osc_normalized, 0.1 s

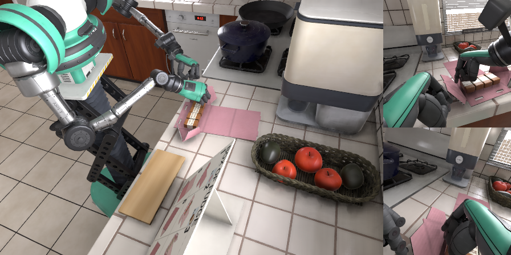R 452 41 37, 18 41 -89, 98 -12 15, 0, tips 21 45 80, 17 48 124, 6 44 74, -10 40 66, -22 39 60. L 388 107 48, 10 -60 -80, -96 15 -23, 0, tips 21 -44 80, 17 -48 125, 6 -44 75, -10 -40 66, -23 -39 60. Base. Camera 585 -765 723, -16 67 -72, 99 15 -8

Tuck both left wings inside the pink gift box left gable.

[0.005, 0.004, -0.007, -0.006, -0.005, -0.007, 1.00, 0.000, 0.000, 0.000, 0.000, 0.000, 0.000, 0.000, 0.000, 0.000, 0.000, 0.000, 0.000, 0.000, 0.000, 0.000, 0.019, -0.011, -0.009, 0.000, 0.000, 0.000, 1.00, 0.000, 0.000, 0.000, 0.000, 0.000, 0.000, 0.000, 0.000, 0.000, 0.000, 0.000, 0.000, 0.000, 0.000, 0.000, 0.000, 0.000, 0.000]
